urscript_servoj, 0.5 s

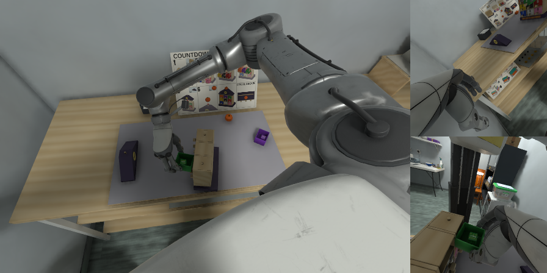R joints 70 45 -89 103 123 -72 -71, 427 -136 155, -30 -22 -93, -71 70 6, 45, tips 14 20 134, 25 81 135, 7 81 135, -11 46 61. L joints 28 93 -78 97 -19 17 85, 474 496 141, 0 0 -100, -77 64 0, 59, tips 12 -13 134, 26 -88 136, 7 -89 136, -11 -43 71. Torso joints 870. Base. Head -33 55. Camera 116 -37 757, 48 -32 -82, -55 -84 0
servoj([1.2203, 0.7915, -1.5475, 1.7993, 2.1511, -1.2636, -1.2336]) # right
rq_move(145) # right
set_thumb([0.014, 0.020, 0.134]) # right
set_index([0.025, 0.081, 0.135]) # right
set_middle([0.007, 0.081, 0.135]) # right
set_ring([-0.011, 0.046, 0.061]) # right
servoj([0.4968, 1.6206, -1.3631, 1.6887, -0.3233, 0.3000, 1.4842]) # left
rq_move(109) # left
set_thumb([0.012, -0.013, 0.134]) # left
set_index([0.026, -0.088, 0.136]) # left
set_middle([0.007, -0.089, 0.136]) # left
set_ring([-0.011, -0.043, 0.071]) # left
set_torso([0.870])
set_base([0.000, 0.000, 0.0000])
set_head([-0.5818, 0.9617])

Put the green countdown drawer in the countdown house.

servoj([1.2404, 0.7142, -1.5592, 1.7428, 2.1565, -1.3409, -1.2386]) # right
rq_move(181) # right
set_thumb([0.012, 0.043, 0.129]) # right
set_index([0.024, 0.069, 0.133]) # right
set_middle([0.006, 0.069, 0.132]) # right
set_ring([-0.011, 0.045, 0.061]) # right
servoj([0.4950, 1.6198, -1.3614, 1.6863, -0.3212, 0.3018, 1.4818]) # left
set_index([0.026, -0.088, 0.135]) # left
set_base([0.000, 0.000, -0.0001])
